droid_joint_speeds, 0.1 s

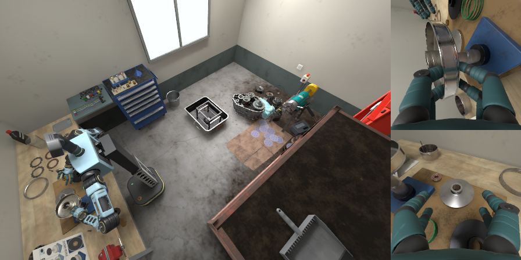R joints -30 32 -8 138 18 -43 95, 419 -164 1065, 76 35 -55, 42 -91 0, 95, tips 18 -56 131, 19 55 131, -19 55 131, -19 -55 131. L joints -2 82 -41 127 131 -8 -78, 387 157 1067, 47 -75 -47, -28 38 -88, 0, tips 19 9 126, 19 -5 126, -19 -6 126, -19 7 126. Torso joints 892. Base. Camera -369 864 2365, -30 -45 -84, -79 62 -5

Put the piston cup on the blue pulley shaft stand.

[-0.19, -0.16, -0.22, -0.06, -0.33, 0.15, -0.07, 0.15, 0.000, 0.000, 0.000, 0.000, 0.000, 0.000, 0.000, 0.000, 0.000, 0.000, 0.000, 0.000, -0.11, -0.37, 0.02, -0.33, -0.10, -0.14, -0.22, 1.00, 0.000, 0.000, 0.000, 0.000, 0.000, 0.000, 0.000, 0.000, 0.000, 0.000, 0.000, 0.000, -0.003, 0.000, 0.000, 0.00]
